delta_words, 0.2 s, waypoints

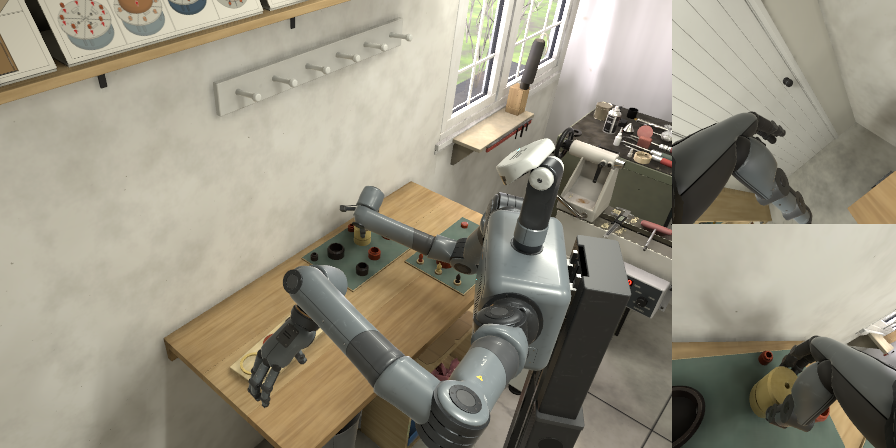R 115 1221 1610, 0 100 0, 2 0 100, 51, tips 17 13 123, 27 80 125, 6 80 124, -14 43 57. L -98 940 747, 0 100 1, 74 -1 67, 96, tips 17 13 122, 29 -106 123, 6 -107 125, -18 -107 121. Camera 2169, 1 60 80, 100 -2 0

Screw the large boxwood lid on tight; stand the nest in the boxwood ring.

R right 4 up 2 ccw 28 close 15t504538490i499480497m500481495r500500500 L right 2 up 1 tipaway 0
